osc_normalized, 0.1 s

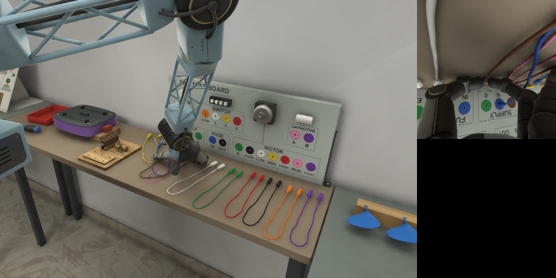R 742 -195 8, 66 12 -74, -4 99 12, 7, tips 0 -18 156, 30 127 155, 0 13 160, -30 124 157. Camera -171 -590 601, 84 29 -45, 34 -94 2

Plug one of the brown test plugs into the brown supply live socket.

[0.000, 0.000, 0.000, 0.000, 0.000, 0.000, 1.00, 0.000, 0.000, 0.000, 0.000, 0.000, 0.000, 0.000, -0.011, -0.009, 0.000, 0.000, 0.000]
